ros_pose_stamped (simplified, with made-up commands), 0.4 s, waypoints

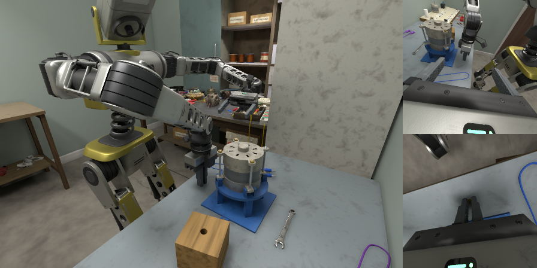R 343 -38 12, 0 0 -100, 25 97 0, 9. L 374 194 198, -18 -92 -35, -98 19 0, 110. Base. Camera 592 -540 426, -41 83 -39, 90 43 -2
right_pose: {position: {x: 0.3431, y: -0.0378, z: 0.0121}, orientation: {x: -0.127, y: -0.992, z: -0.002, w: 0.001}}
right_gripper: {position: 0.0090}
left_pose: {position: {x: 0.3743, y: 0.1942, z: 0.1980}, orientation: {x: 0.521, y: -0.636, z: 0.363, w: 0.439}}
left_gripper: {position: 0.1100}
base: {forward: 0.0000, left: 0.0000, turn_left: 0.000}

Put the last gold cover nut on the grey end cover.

right_pose: {position: {x: 0.3440, y: -0.0381, z: 0.0454}, orientation: {x: -0.101, y: -0.995, z: -0.002, w: 0.001}}
right_gripper: {position: 0.0002}
left_pose: {position: {x: 0.3743, y: 0.1944, z: 0.1979}, orientation: {x: 0.521, y: -0.636, z: 0.363, w: 0.439}}
base: {forward: 0.0001, left: -0.0001, turn_left: 0.000}
